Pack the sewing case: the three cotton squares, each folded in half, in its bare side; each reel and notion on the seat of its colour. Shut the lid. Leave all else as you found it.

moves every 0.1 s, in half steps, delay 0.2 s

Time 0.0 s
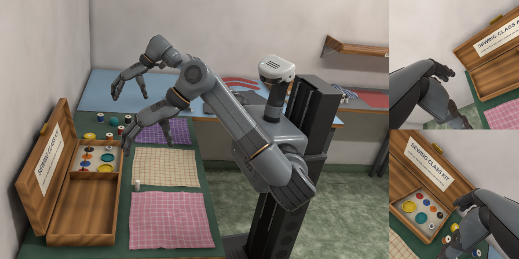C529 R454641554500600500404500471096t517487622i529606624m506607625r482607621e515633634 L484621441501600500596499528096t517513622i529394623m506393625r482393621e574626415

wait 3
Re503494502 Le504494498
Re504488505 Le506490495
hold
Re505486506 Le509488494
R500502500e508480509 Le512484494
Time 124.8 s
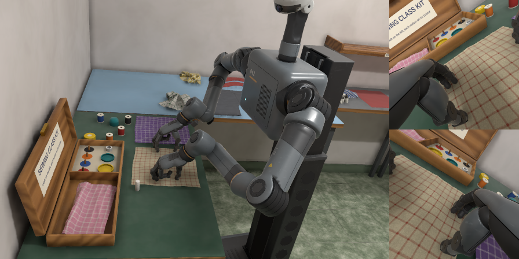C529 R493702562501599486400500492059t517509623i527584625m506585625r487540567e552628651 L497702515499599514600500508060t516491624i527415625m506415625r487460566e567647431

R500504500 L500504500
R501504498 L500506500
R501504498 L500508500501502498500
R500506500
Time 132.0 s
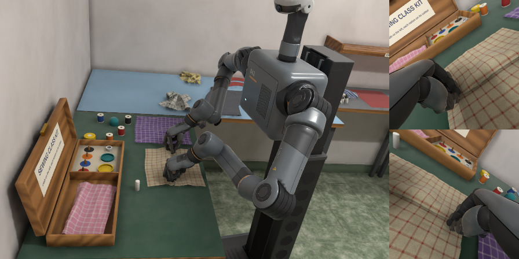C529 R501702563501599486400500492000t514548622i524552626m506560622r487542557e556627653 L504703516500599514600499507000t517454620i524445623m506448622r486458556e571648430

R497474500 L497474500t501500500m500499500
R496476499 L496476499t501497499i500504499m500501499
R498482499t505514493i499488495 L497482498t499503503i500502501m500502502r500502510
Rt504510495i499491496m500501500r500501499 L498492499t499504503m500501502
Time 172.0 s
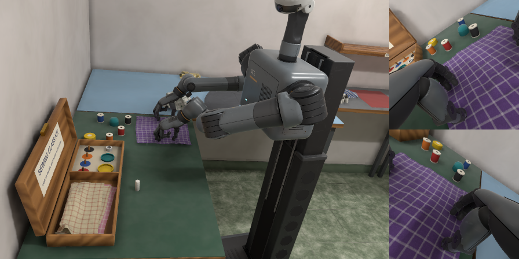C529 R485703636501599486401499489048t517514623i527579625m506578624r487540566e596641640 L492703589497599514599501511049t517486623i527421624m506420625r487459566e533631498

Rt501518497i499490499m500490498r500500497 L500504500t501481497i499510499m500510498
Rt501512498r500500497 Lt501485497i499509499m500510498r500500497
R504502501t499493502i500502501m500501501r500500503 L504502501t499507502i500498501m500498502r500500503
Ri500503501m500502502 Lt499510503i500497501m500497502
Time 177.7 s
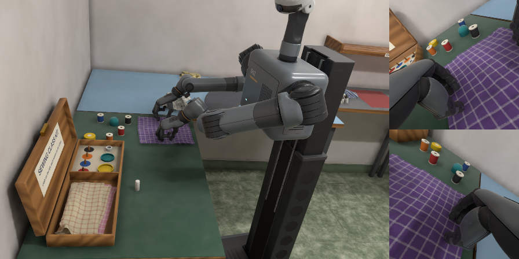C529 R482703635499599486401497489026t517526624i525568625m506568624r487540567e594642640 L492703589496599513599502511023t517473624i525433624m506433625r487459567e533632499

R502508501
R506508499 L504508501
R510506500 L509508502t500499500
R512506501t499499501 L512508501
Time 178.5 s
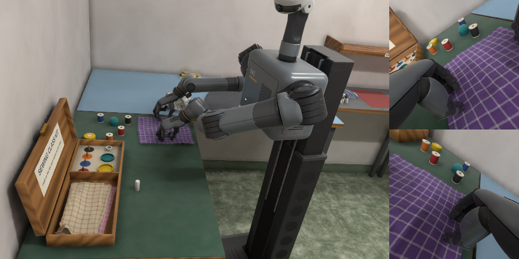C529 R484703635498599486401496488029t517525624i525568625m506574626r487540567e597641640 L493703589496599513599502512025t517473624i525433624m506430625r487459567e533632498

R517510500m500492499 L515508504m500506499
R517510500m500490498 L513508502
R516510502m500489498 L513508502m500506499
R518508503m500490498 L513506502m500505499
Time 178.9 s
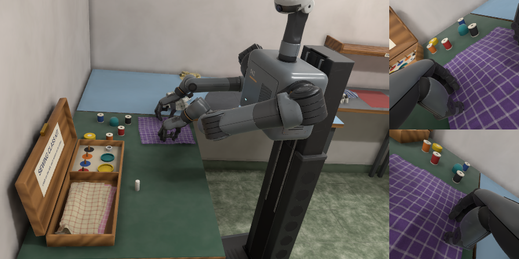C529 R486703635497599486401496488028t517525624i525568625m506572626r487540567e599641639 L495703589496599514599502512024t517473624i525433624m506432625r487459567e534632498

R515508504 L513506502
Rm500494498
Lt500503500
R504506501t500498500
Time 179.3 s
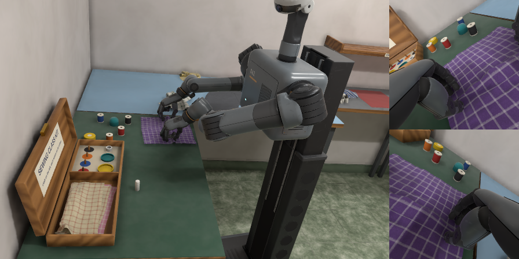C529 R488703636498599486401497489022t517527624i525568625m506564624r487540567e600640639 L497703590497599514599502512021t517471623i525433624m506435624r487459567e534633498

Rm500504501 Lt499504500m500501500
R500500500500500500500i500499500
Rt499493501i500502500m500507501
R500498500501500498500m500506501 Lm500500501
R501496498500500497500t500498500 Lt500502501
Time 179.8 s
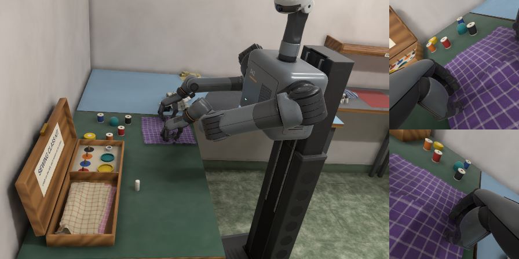C529 R488703636499599486401497489024t517526623i525568625m506566624r487540567e600640639 L497703590497599513599502512023t517473623i525433624m506435624r487459567e534633498

R501494498500500497500t500501500i500499500m500501501 Lm500499501
R500494500t500498500i500503500m500503500
R497496500
R494500501500500497500 Lm500498501
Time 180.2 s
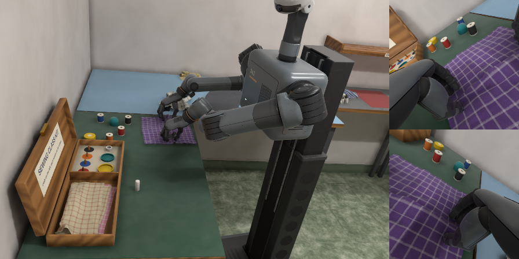C529 R489702636500599486401499489030t516523624i526569625m506570625r487540567e600639640 L497703590497599513599502512023t517473624i525433624m506435624r487459567e534633498

R494500501
R496502499
R498506499 Lm500498501
R500508500
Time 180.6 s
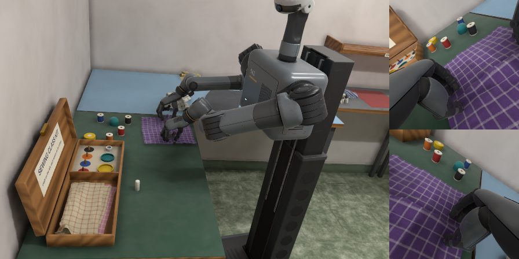C529 R488702636502599486401500489035t516521624i526573625m506573625r487540567e598639640 L497703590497599513599502512023t517473624i525433624m506435624r487459567e534633498

Lm500497501
hold
hold
Lm500497501
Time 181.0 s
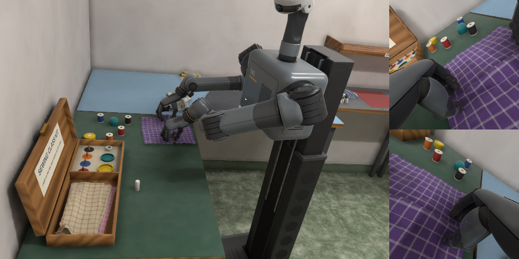C529 R488703636502599486401500489035t516521624i526573625m506573624r487540567e598640640 L497703590497599514599501512023t517473624i525433624m506434624r487459567e534633498

R499502502
R499504502 Lm500497501
R500506500
Lm500496501
hold
Rm500501501 Lt500503500
R500506500
Rm500502501 Lm500497502
R502506501
L502508501
R503508502
R506506502m500502501 L502506501t500499500
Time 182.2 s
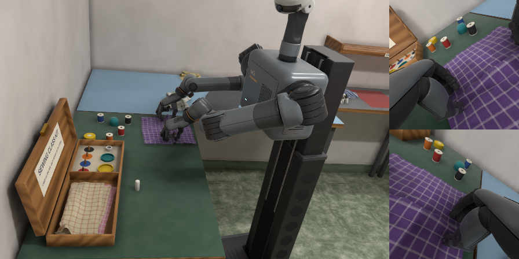C529 R488703635501599486401499489035t516521624i526573625m506572624r487540567e598640640 L497703590497599514599502512025t517475623i525433624m506433624r487459567e534633498

R506506502 L503506502
R506508502t501502500i500498500m500498501
Rt501506499i500497499m500498500 Lt500499500
R504508501t501511498i500494499m500495499r500500497 Lm500499501
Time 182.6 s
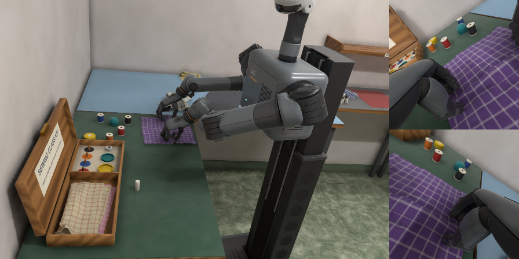C529 R488703636501599486401499489036t516521624i526573625m506574624r487540567e599640640 L497703590497599513599502512025t517474623i525433624m506432625r487459567e534633498

R504508501t501516496i499492498m500491498 L502506501
Rt501517495i499491498m500489497r500500497
Rt501513496i499493498r500500497
Rt501508498i500495499m500493499r500500497
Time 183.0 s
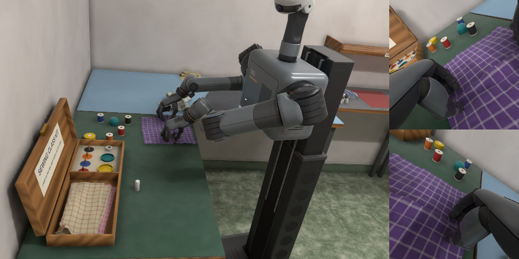C529 R488703636501599486401499489018t517534621i525565623m506571624r487540564e599640640 L498703590497599513599502512024t517473623i525433624m506432625r487459567e534633498

Ri500496500m500495500r500500497 Lm500500501
R500504500r500500497
R502506501t499498502i500500501m500498501
R502506501t499496503r500501497
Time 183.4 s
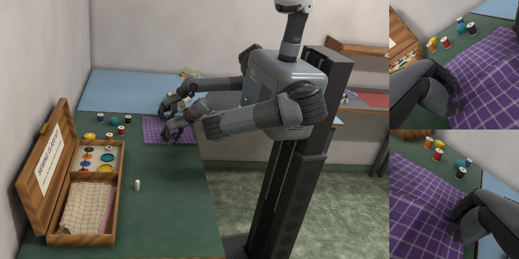C529 R489703636501599486401500489001t518544619i525559622m506563622r487540561e599640640 L498703590497599513599502512024t517473623i525433624m506432625r487459567e534633498

Rt499494503i500501501m500500501 Lm500500501
Rm500500501r500501499 Lm500501501
Rt500496501r500501501
Rt500497501i500501501m500501502r500500502
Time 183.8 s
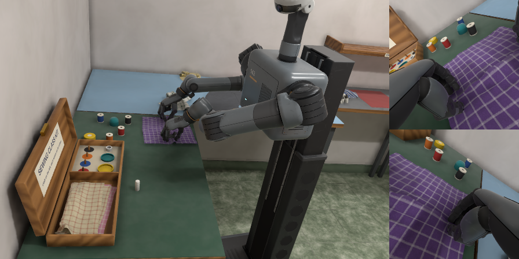C529 R489703636501599486401499489005t517539622i525559624m506562623r487541557e599640640 L498703590496599514599502512024t517473623i525433624m506432625r487459567e534633498

Rt500497501r500500503
Rr500499503
Rr500499503 Lm500501500
Rr500499503
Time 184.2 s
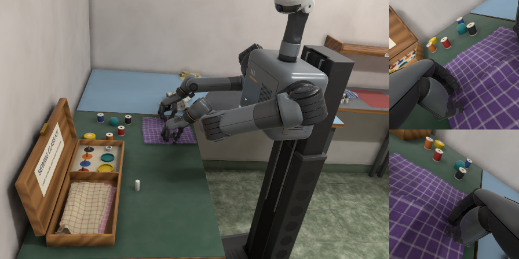C529 R489703636501599486401499489009t517535623i525561625m506562623r487541560e599640640 L497703590496599514599502512024t517473623i525433624m506432625r487459567e534633498

hold
Rt500499500r500500502 Lm500502500
Lt500498500i500502500m500503500
R504506501t500497500i500501500r500500502 L503504502t500495499m500504499
R506506502t500495501i500503500m500503502r500500502 Lt501487497i500505499m500507498r500500497
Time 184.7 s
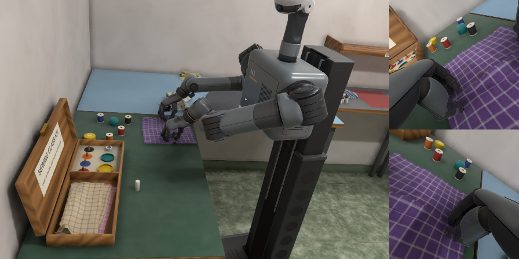C529 R489703636501599486401499489010t517534623i525561625m506562623r487540564e599640640 L497703590496599514599502512024t517473623i525433624m506433625r487459567e534633498

R506506502t500495501i500504500m500503501r500500502 L502506501t502481494i499508498m500511496
R507506500t500503500i500495500m500498501 Li499508498r500500497
Ri500495500m500497501r500500501 Lt501490497m500507498r500500497
Rt500506500i499495500m500501501 Li500503499r500500497
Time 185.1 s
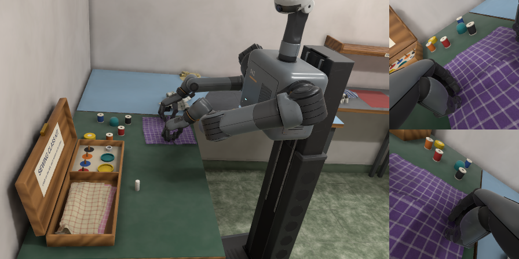C529 R489703636501599486401499489016t517531624i525563625m506564624r487540566e600639640 L498704590497599514599501512000t518456619i525441623m506442622r487459564e534633498

R504506501i499494500 L500502500t499503502i500501500m500500501r500500497
Rt500503500 L500504500t499506503i500500501m500498502r500500497
Rt500504500i499494499
Rt500504500i499494499 L502506501t500501501i500501500m500500501r500499497
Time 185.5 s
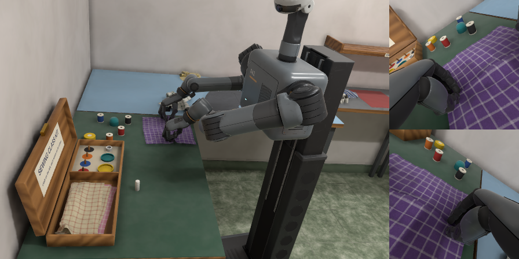C529 R489703636501599486401499489007t517536624i524555625m506565624r487540567e600639640 L498704590497599514599501512000t518457620i525442623m506445622r487459560e534633498

Rt500504500i499494499 Lt500496499i500503499m500501500
Rt500505500 Lt501493498i500504499m500502500
Rt500507499 L500504500t501492497i500505499m500503500r500499499
Rt500505498i500497499m500499500 Lt501491497i500505499m500504500
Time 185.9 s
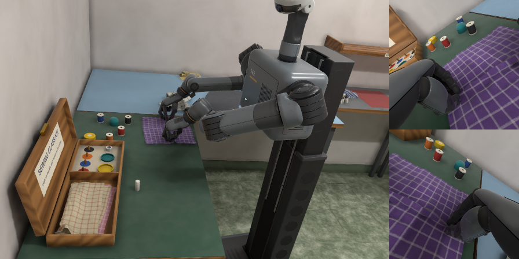C529 R489703636501599486401499489005t517537625i524552625m506565624r487540567e600639640 L498704590497599514599501512000t518457621i524443623m506445622r487458557e534633498

R502504501t501513496i499492497m500495499r500500498 Lt501491496i500506498m500505499
Rt502519492i499488495m500492497r500500497 L502506501m500505498
Rt503523491i499486495m500490497 Lt501492497i500506498m500505498
R502504501r500500497 L502504501
